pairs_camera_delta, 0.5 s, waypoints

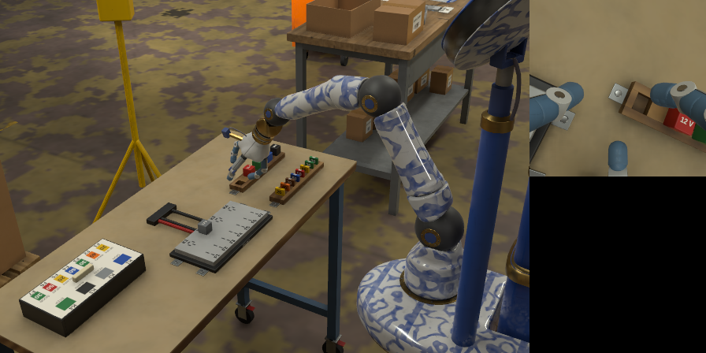R -74 -18 1887, -43 60 67, 53 -43 73, 62, tips 0 -40 147, 33 19 147, -34 20 146. Base. Camera 1023, -3 -86 -50

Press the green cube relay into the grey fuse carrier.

position x=+60 y=-68 z=+138 rotation rx=+0.4 ry=-0.4 rz=-0.5 grip=+1 thumb thumb_x=+0 thumb_y=+1 thumb_z=+0 index index_x=+1 index_y=+1 index_z=+0 middle middle_x=+0 middle_y=+0 middle_z=+0
